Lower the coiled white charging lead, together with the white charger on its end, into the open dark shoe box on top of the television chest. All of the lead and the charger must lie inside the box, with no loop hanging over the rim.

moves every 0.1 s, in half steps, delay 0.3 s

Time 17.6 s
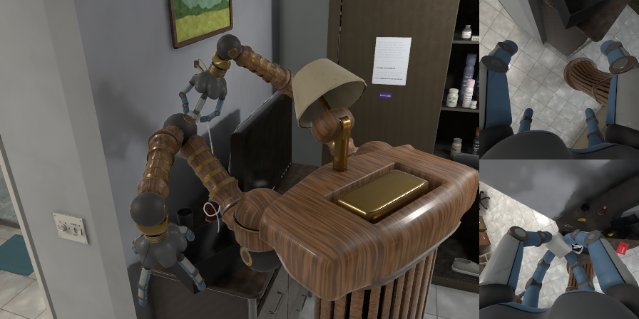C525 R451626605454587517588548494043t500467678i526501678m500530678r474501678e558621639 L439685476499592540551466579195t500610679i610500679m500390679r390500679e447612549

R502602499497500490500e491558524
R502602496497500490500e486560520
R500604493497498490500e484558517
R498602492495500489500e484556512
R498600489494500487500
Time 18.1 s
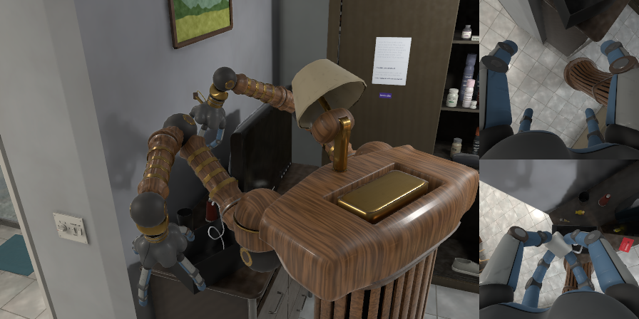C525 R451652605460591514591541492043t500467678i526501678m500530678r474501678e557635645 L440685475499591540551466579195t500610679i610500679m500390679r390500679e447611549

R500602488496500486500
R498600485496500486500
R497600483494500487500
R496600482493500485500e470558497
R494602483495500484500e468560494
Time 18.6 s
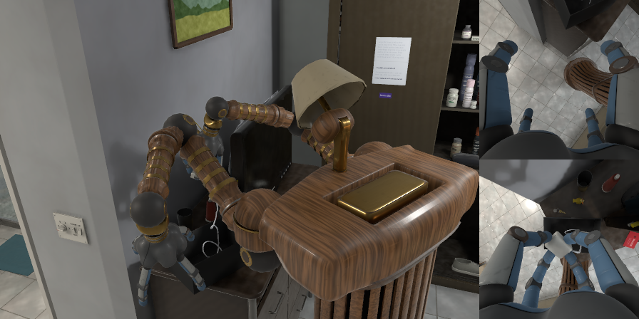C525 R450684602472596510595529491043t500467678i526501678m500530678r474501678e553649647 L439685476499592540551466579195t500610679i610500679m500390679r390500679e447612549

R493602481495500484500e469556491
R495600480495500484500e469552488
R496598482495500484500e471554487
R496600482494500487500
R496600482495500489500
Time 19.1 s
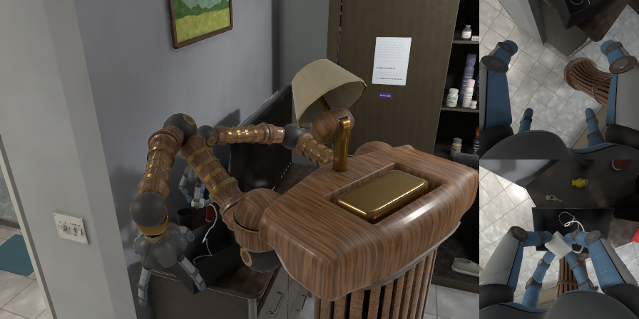C525 R447713596487599505599514490043t500467678i526501678m500530678r474501678e544663645 L439685476499592540551466579195t500610679i610500679m500390679r390500679e447611549

R496600486497500490500
R498598489498500492500
R502596492499500494500
R502596496
R503594498e501560495
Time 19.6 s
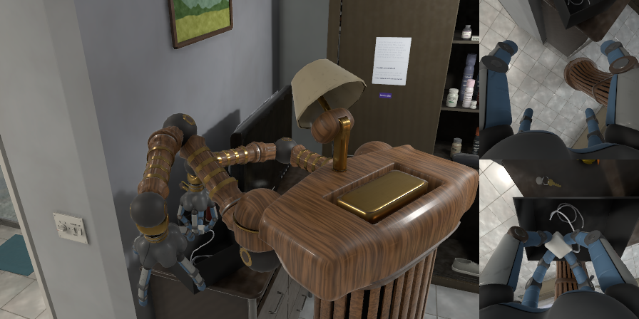C525 R446738592498600501599502490043t500467678i526501678m500530678r474501678e538678642 L439685475499592540551466579195t500610679i610500679m500390679r390500679e447611549

R504592500
R504586500
R503570501
R502552499
R503536498
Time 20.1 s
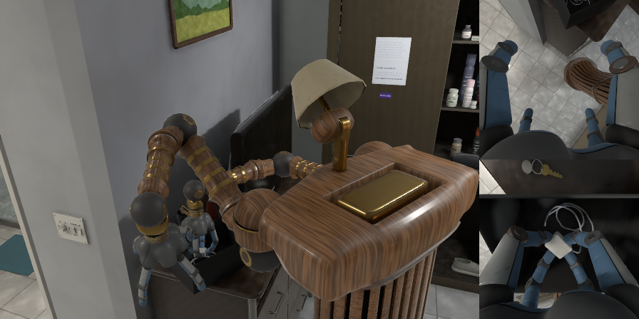C525 R446767592500600500599500490043t500467678i526501678m500530678r474501678e538692640 L439685476499592540551466579195t500610679i610500679m500390679r390500679e447611549

R503524498
R504512500
hold
hold
hold
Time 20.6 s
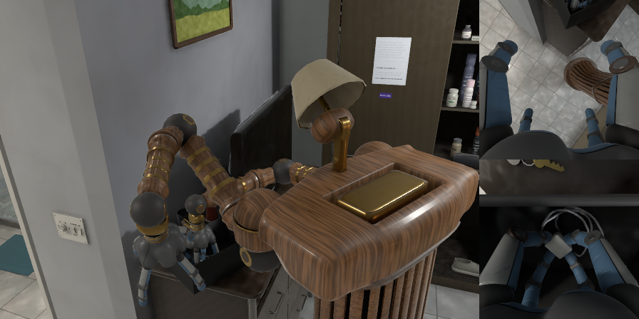C525 R445777592500600500599500490043t500467678i526501678m500530678r474500679e538697639 L439685475499591540551466579195t500610679i610500679m500390679r390500679e447611549

R502498499t500512495i481499490m500482491r519500490
R500498500t500505497i494499495m500493496r506500495
Rt500496500i509499499m500505500r491499499
R502496499t500493501i514499501m500510501r486499501
R503484498i515500502m500511502r485500502
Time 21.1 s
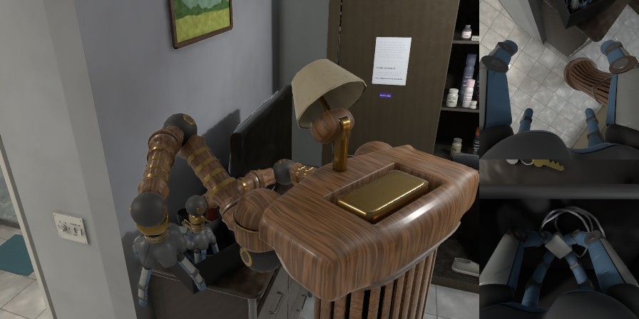C525 R445777592500600501599500490044t500467678i526501678m500530678r474501678e538697639 L439685476499591540551466579195t500610679i610500679m500390679r390500679e447611549

R504470500t500496501i508500501m500507501r492500501
R504446500t500499500m500502500
R503422498
R503404498
R504398500e495454503
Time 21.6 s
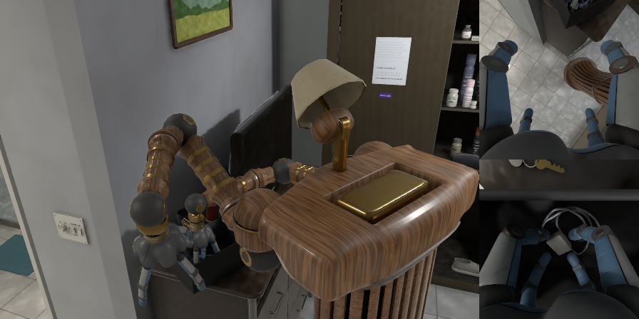C525 R445770592500600501599501490061t500460679i540500679m500540679r460500679e538693640 L439685476499591540551466579195t500610679i610500679m500390679r390500679e447611549

R504394500500500500500e497456502
R506394499500500504500
R511396498503500512500
R520402497505500520500
R526412496507500526500
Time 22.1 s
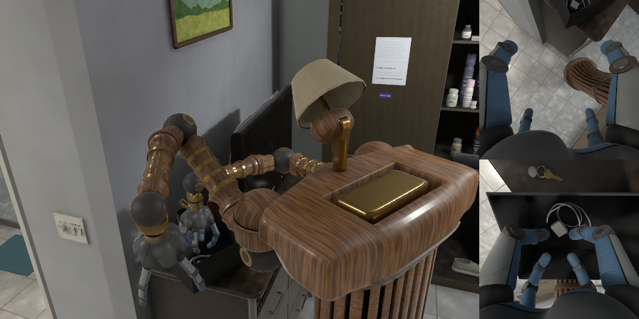C525 R445746591498600501599502490060t500460679i540500678m500540679r460500679e538680642 L439685475499591540551466579195t500610679i610500679m500390679r390500679e446611549

R527426495507500531500
R526438493506500534500
R526446493506500534500
R525452492507498531500
R522460494507498526500
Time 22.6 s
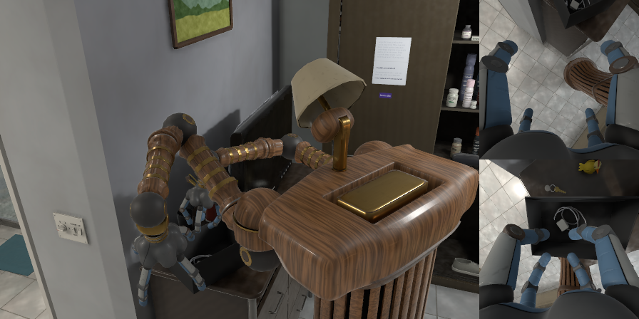C525 R449722591475597507596525490060t500460679i540500678m500540679r460500679e550669649 L440685476499591540551466579195t500610679i610500679m500390679r390500679e446611549

R517470497504500518500
R511480498503500512500
R506490499
hold
hold
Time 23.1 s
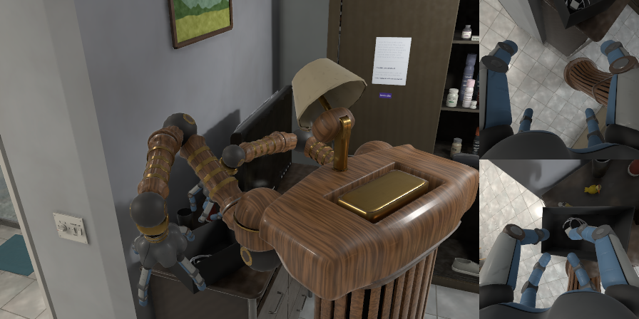C525 R453711590452587513587549493060t500460679i540500678m500540679r460500679e559667654 L439685475499591540551466579195t500610679i610500679m500390679r390500679e446611549

hold
hold
hold
hold
hold
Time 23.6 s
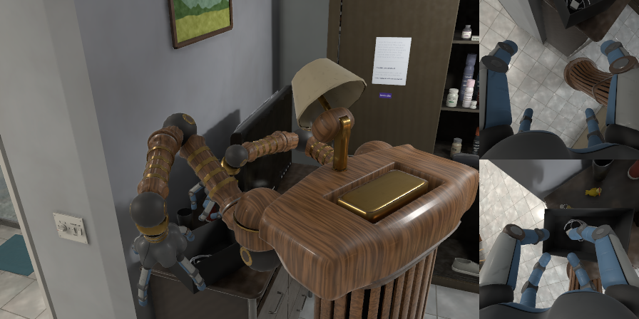C525 R454710590452587513587550494060t500460679i540500678m500540679r460500679e559667654 L439685476499591540551466579195t500610679i610500679m500390679r390500679e446611549

hold
hold
hold
hold
hold
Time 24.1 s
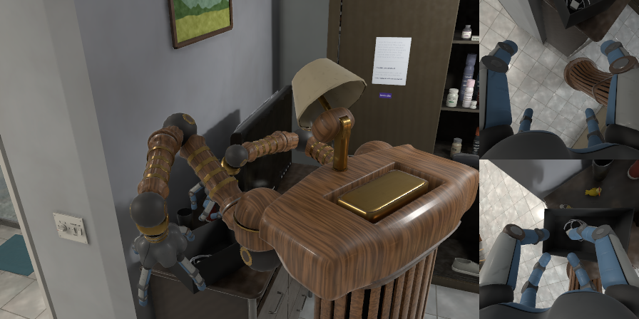C525 R454710590452587513587549494060t500460679i540500678m500540679r460500679e559667654 L439685476499591540551466579195t500610679i610500679m500390679r390500679e446611549

hold
hold
hold
hold
hold
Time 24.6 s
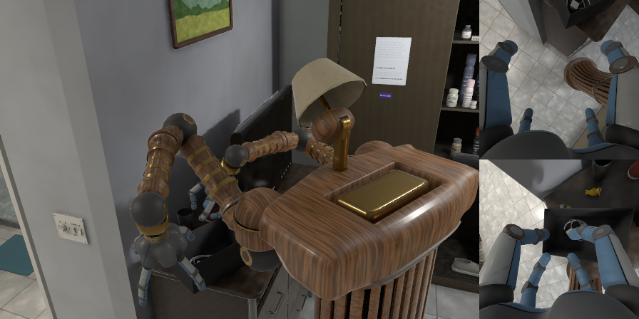C525 R454710590452587513587549494060t500460679i540500678m500540679r460500679e559667654 L439685476499591540551466579195t500610679i610500679m500390679r390500679e446611549

done
